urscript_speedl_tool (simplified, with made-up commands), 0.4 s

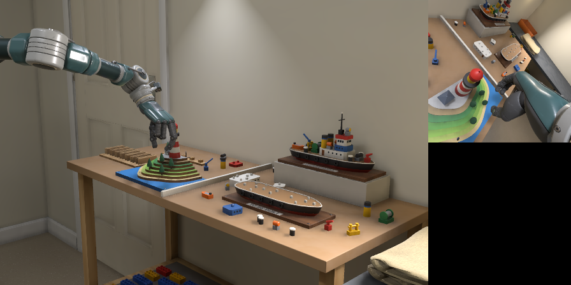R -164 353 1583, -5 100 -2, 86 3 -51, 35, tips 15 22 125, 24 71 125, 7 72 126, -10 40 66, -21 39 59. Base. Camera 1279, 0 21 98, 100 0 0

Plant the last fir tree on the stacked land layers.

speedl(in_tool([0.027, -0.032, -0.219, -0.01, 0.02, -0.23]), a=5)
rq_move(162)
set_thumb([0.000, 0.000, 0.000])
set_index([0.000, 0.000, 0.000])
set_middle([0.000, 0.000, 0.000])
set_ring([0.000, 0.000, 0.000])
set_little([0.000, 0.000, 0.000])
set_base([0.000, 0.000, 0.000])
